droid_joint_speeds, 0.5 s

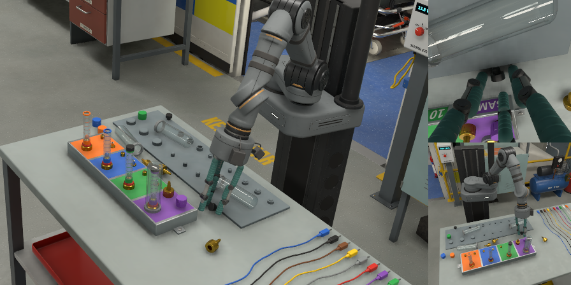R joints -73 44 32 114 -23 20 -1, 495 333 21, 30 6 -95, -63 76 -15, 38. Torso joints 693. Base. Camera 1232 1496 990, -46 -74 -50, -87 48 9

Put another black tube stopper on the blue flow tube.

[0.00, 0.00, 0.02, -0.01, -0.01, 0.00, 0.01, 0.84, 0.000, 0.000, 0.000, 0.000]
